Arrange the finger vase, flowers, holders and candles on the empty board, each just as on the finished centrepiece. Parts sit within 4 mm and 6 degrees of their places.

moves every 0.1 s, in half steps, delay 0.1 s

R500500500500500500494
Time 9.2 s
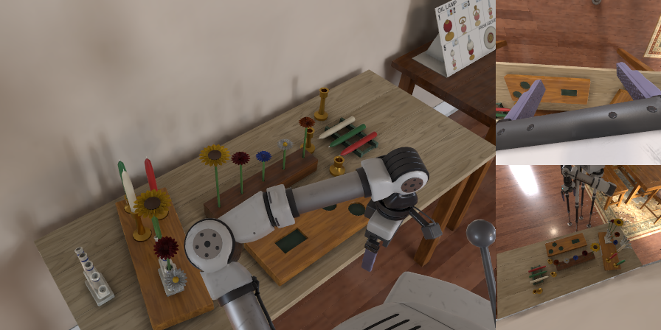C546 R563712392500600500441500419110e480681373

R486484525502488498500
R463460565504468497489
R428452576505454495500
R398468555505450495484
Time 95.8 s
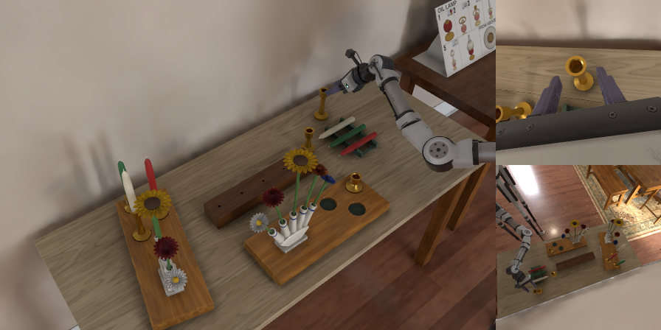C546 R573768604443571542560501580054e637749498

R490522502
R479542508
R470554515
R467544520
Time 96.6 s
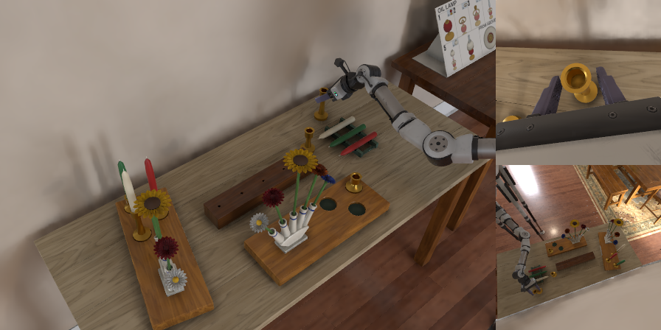C546 R565781609443571542560501580054e639749504

hold
R502500500500500500460
R502502500500500500460
R500502500500500500460
R500500500
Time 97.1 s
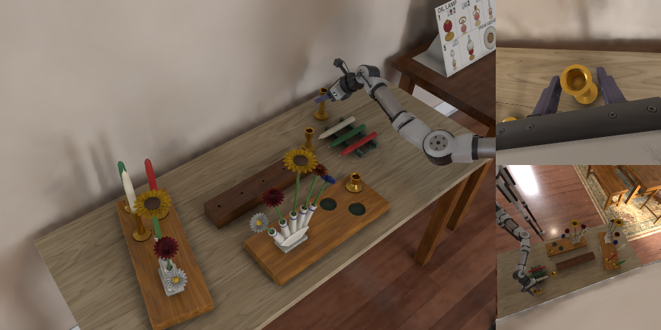C546 R565781609443571542560501580054e640749505

hold
R500500500500500500460
R500500500
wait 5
R500470500
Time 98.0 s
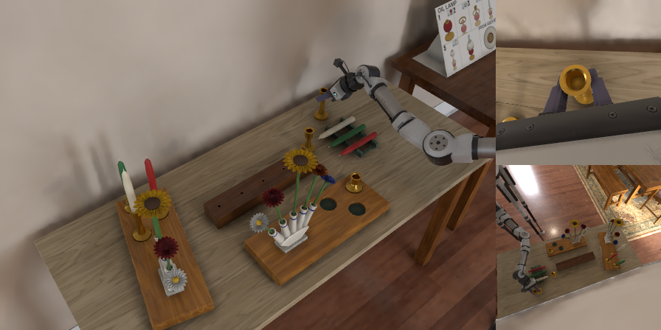C546 R565781609443571542560501580032e640749505

R499442494
R500428464
R502440422502496500500
R500452386502494500500
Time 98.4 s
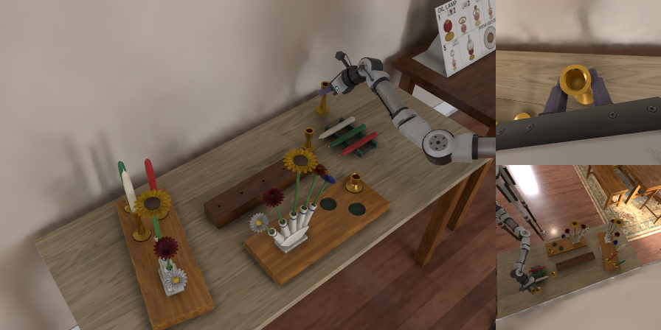C546 R565771604443571541560501580032e638747502

R501458370500492500500
R502464360500492500500
R503464359500492500500
R501464358500492500500
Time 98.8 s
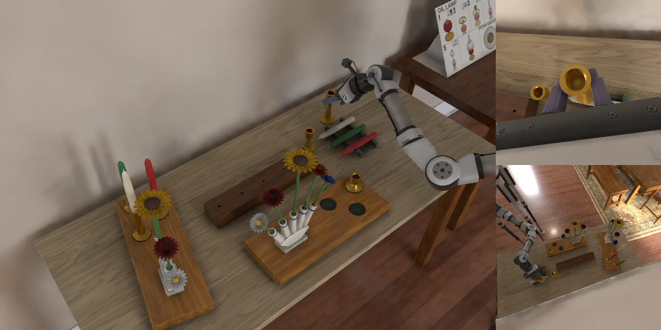C546 R566763578441571539555500583032e635752481

R502462360500492500500
R501464358500492500500
R501464358500492500500
R503464357500492500500
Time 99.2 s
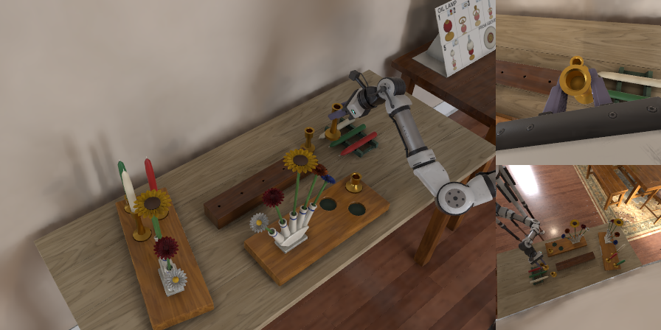C546 R566756550439571536551500586032e638756461

R503464359500492500500
R502470360500492500500
R502480362500492500500
R502500364500492500500
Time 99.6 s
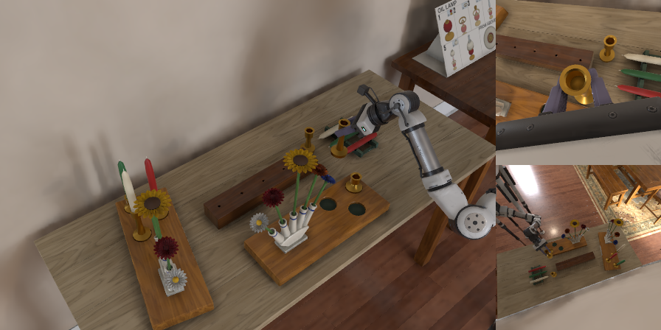C546 R567749522437571533546500589032e644759443

R503518365500492500500
R501540370500492498500
R502556374500492498500
R502568376500492500500
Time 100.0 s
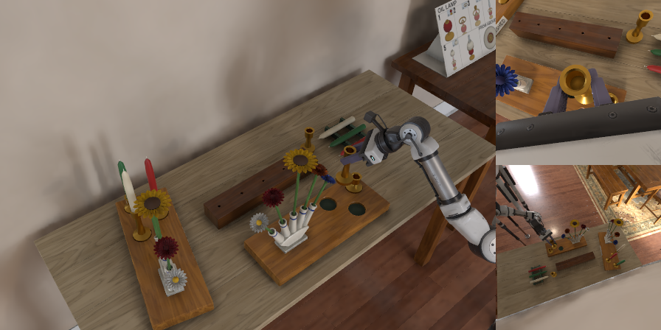C546 R567754496436571529541500591032e655765430

R504566384500492500500
R503542424
R501516471
hold
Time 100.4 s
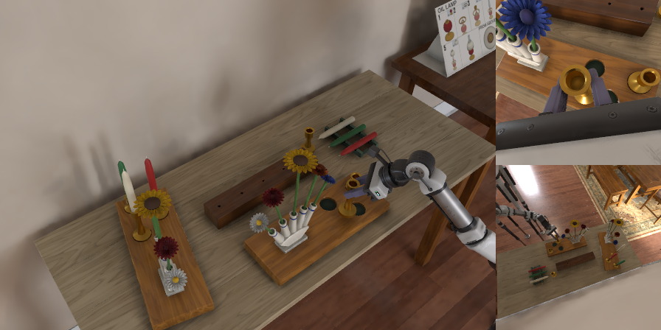C546 R568765477435571527538500593032e670775423

hold
R500498500
R492502510
R473510531
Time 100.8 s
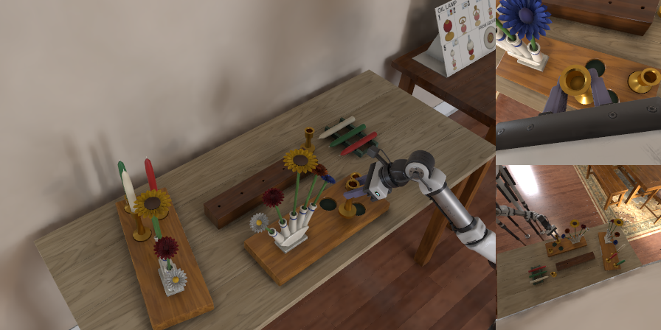C546 R567765477435571526538500593032e670775423

R460516550498498502500
R455518557
R460514550
R467510540
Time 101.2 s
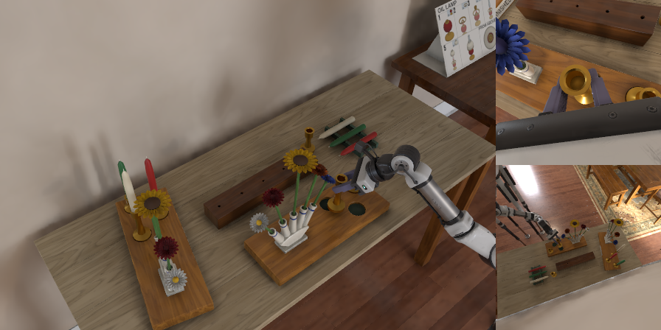C546 R560769486434571525537501593032e664773428

R478512526
R490514514
R499516504
R500518500
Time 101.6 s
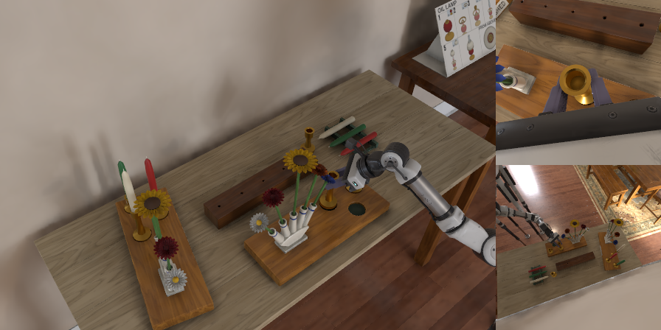C546 R556772491434571525537501593032e660772431

R500516500
hold
R500502500
hold
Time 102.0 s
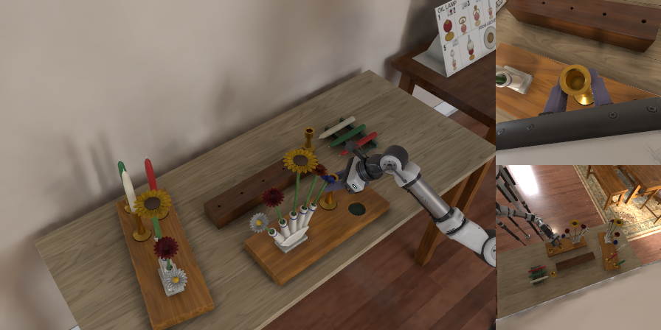C546 R556774491434570525537501593032e662774432

hold
R500500500500500500522
hold
hold
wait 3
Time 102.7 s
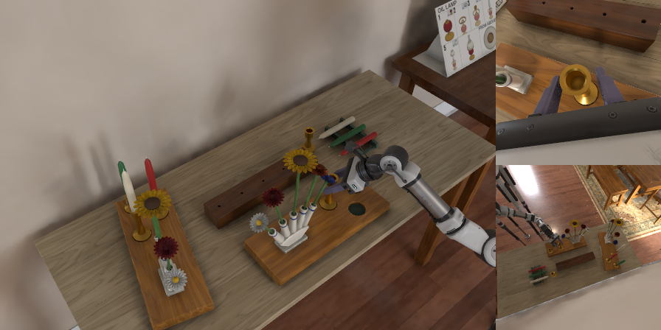C546 R556774491434570525537501593054e662774432

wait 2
R519474493
R538446485500500498500
R548426483
R546426496
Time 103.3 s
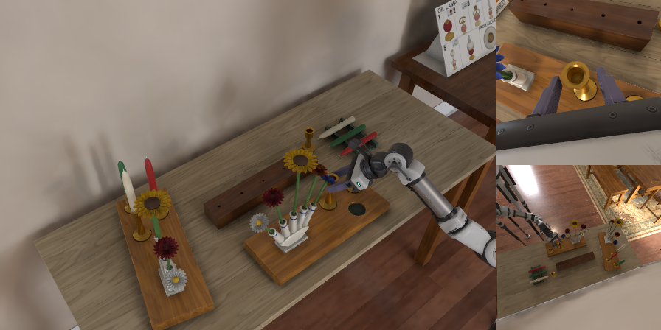C546 R559769490434571525537501593054e662773430

R542422529
R538422566
R523450593
R507490606
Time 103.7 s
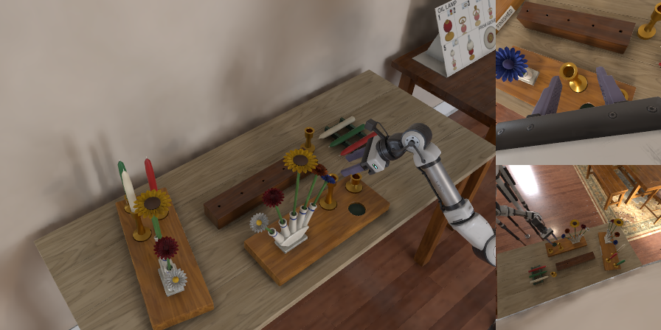C546 R568753495434571525537501593054e657767429

R488530616
R479552620
R475562622
R475564622
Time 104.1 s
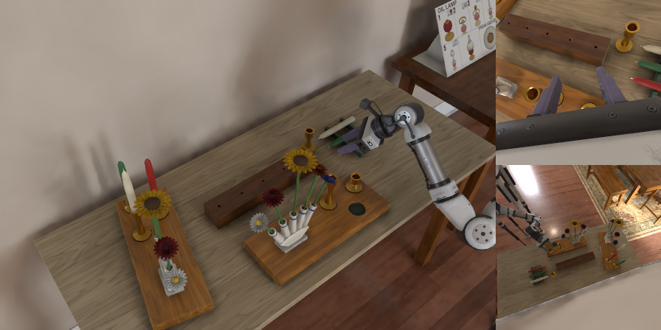C546 R567756517434571525537501593054e648764441

R475564622
R475564622
R475566622
R476560614e477482577
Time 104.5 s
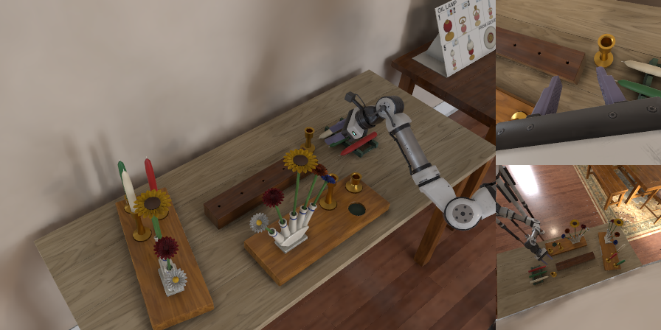C546 R562769542434571525537501593054e643764457

R485540574e484482546
R493514530
hold
hold
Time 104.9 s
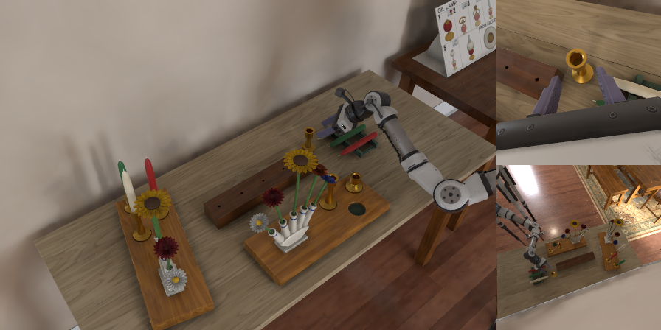C546 R559777558434571525537501593054e640761467

hold
hold
R481520505
R462540513502502500500
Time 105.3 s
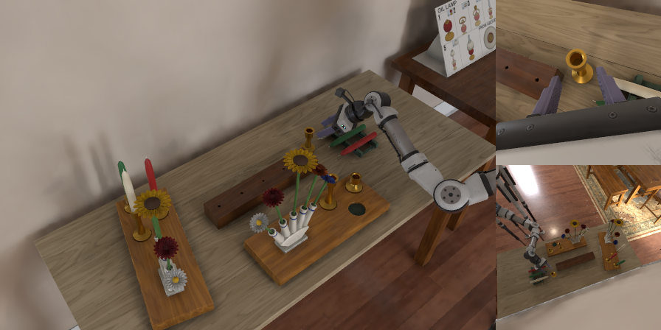C546 R559777558434571525537501593054e640762467

R454550518
R456546516
R464536515
R471528509
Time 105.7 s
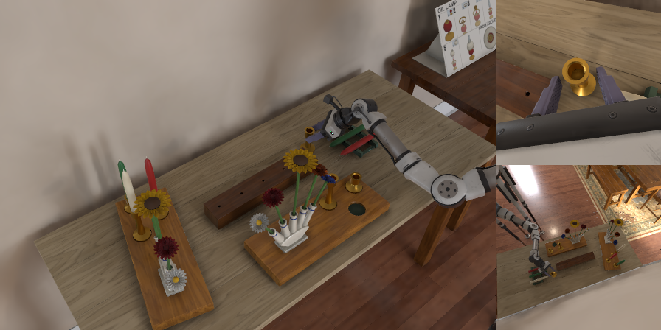C546 R550787561435571526538500593054e639761472

R485516505
R494506501
hold
R500500500500500500460
R500500500500500500460
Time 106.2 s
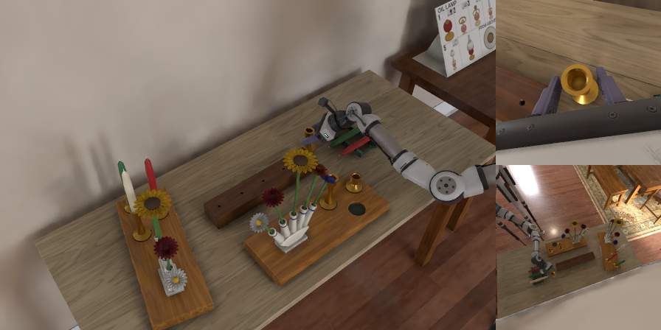C546 R547790562434571526538500593054e639761475

R500500500500500500460
hold
R500500500500500500460
R500500500500500500465
hold
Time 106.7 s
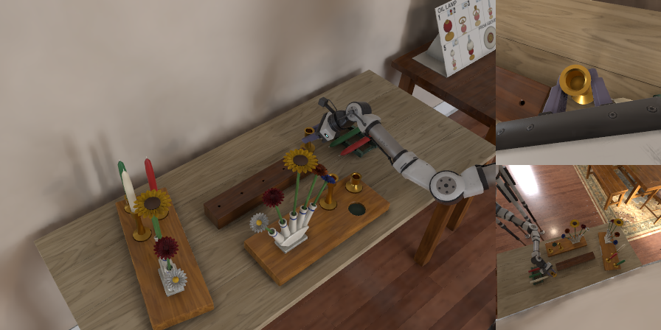C546 R547790562434571526538500593032e639761475

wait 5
R500470500
R504438499500498500500
R525410492500492500500e478456480
R549406481500484500500e475444462
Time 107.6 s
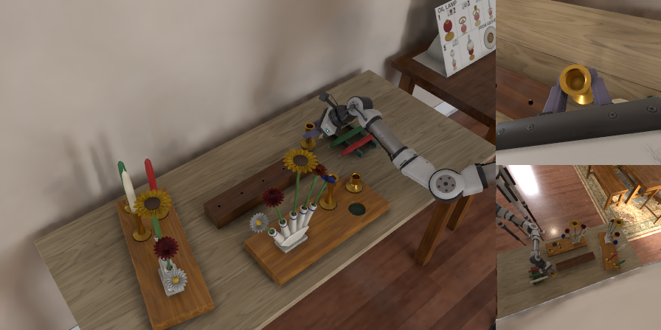C546 R547782562434571526537500593032e638758474

R569406463500476500500e479446451
R578414448500472500500e482446446
R576434424500470500500e492460434
R568452401500470500500e498460419
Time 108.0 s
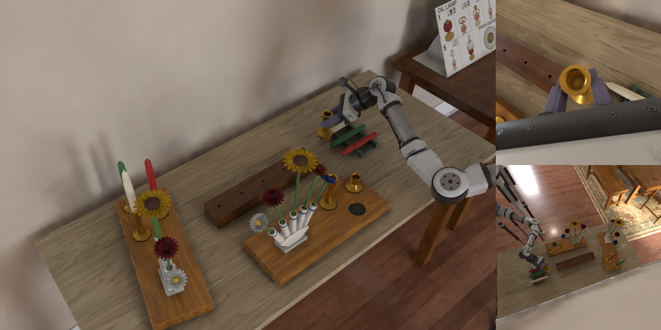C546 R561764554430570515521500598032e634748465

R560472382500470498500e505452402
R556482370500470498500e511432388
R555488364500470498500e520424385
R557490362498470498500e529420389
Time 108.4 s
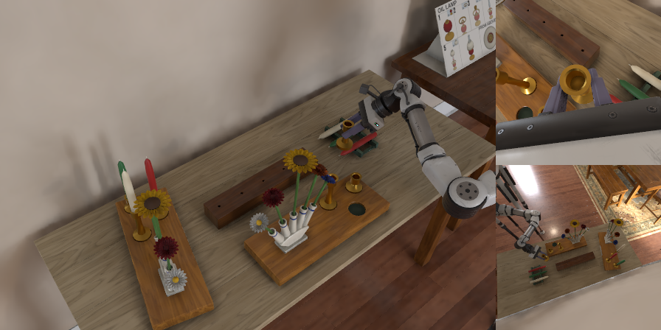C546 R573759530429571501501500600032e634738447

R555496364498470498500e539438398
R556508368500470500500e546440406
R555530376500470500500e550458416
R557550384500470500500e550464428
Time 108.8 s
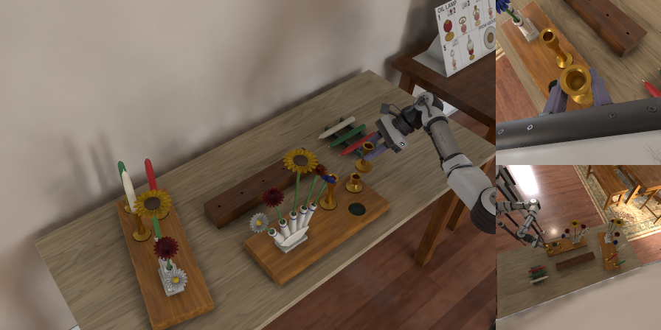C546 R585759503430570486481500598032e642725425

R558572392500470498500e550482436
R554580403500472498500e544482448
R536554437500482498500e527488471
R516522475
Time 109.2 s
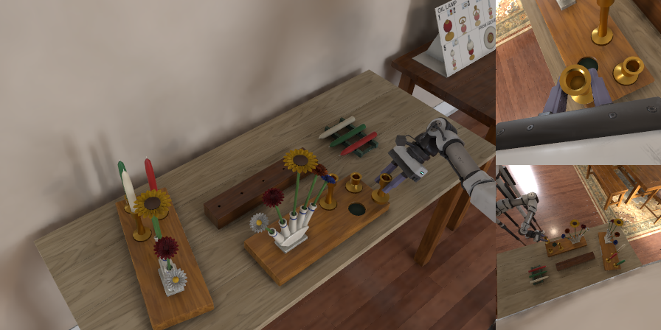C546 R596773483435571473462500593032e652720412

R502500498500498500500
hold
hold
R472506501
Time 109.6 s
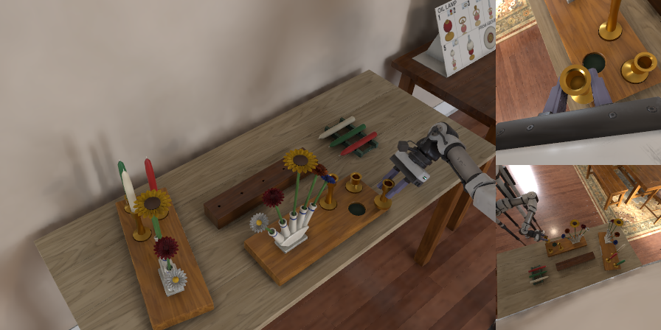C546 R596774481435571472461500592032e653719411

R444514504
R428518505
R432516506500500500500
R444514504
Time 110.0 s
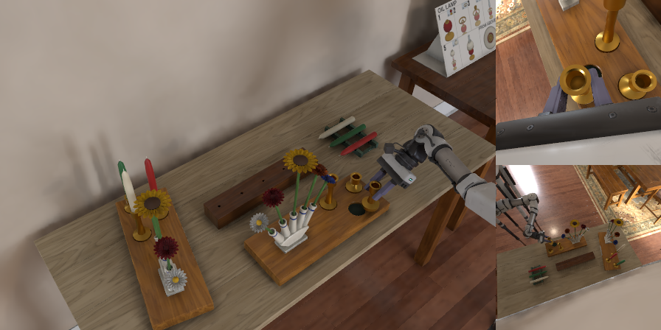C546 R586777482435571472460501592032e651720413

R456512504
R474514503
R490516502
R500518500
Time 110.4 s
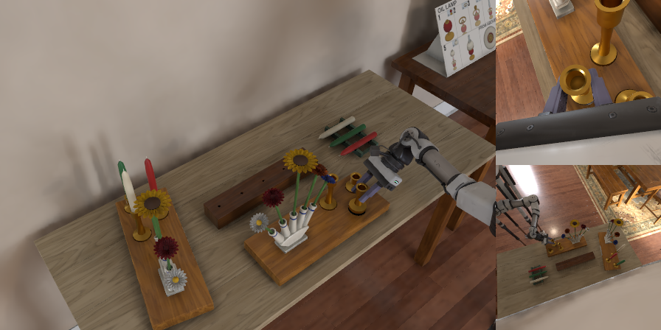C546 R578780483435571472460501592032e648722416

R500518500
R500512500
hold
hold
